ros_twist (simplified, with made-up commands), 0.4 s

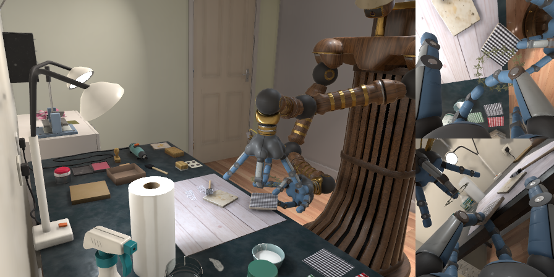R 672 136 28, 100 7 5, 5 0 -100, 3, tips 0 -12 178, 119 0 176, 0 10 178, -119 0 176. L 790 203 125, -1 0 -100, -77 -64 1, 13, tips 0 15 163, 131 0 170, 0 -17 163, -130 0 170. Camera 1395 972 568, -44 -85 -28, -89 45 2

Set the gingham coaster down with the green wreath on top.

right_twist: {linear: {x: 0.004, y: -0.004, z: 0.079}, angular: {x: 0.02, y: -0.27, z: 0.14}}
right_gripper: {position: 0.000}
right_thumb: {thumb_x: 0.000, thumb_y: 0.000, thumb_z: 0.000}
right_index: {index_x: -0.007, index_y: 0.000, index_z: 0.002}
right_middle: {middle_x: 0.000, middle_y: 0.000, middle_z: 0.003}
right_ring: {ring_x: 0.007, ring_y: 0.000, ring_z: 0.002}
left_twist: {linear: {x: 0.000, y: 0.000, z: 0.000}, angular: {x: 0.00, y: 0.00, z: 0.00}}
left_gripper: {position: 0.000}
left_thumb: {thumb_x: 0.000, thumb_y: 0.000, thumb_z: 0.000}
left_index: {index_x: 0.000, index_y: 0.000, index_z: 0.000}
left_middle: {middle_x: 0.000, middle_y: 0.000, middle_z: 0.000}
left_ring: {ring_x: 0.000, ring_y: 0.000, ring_z: 0.000}
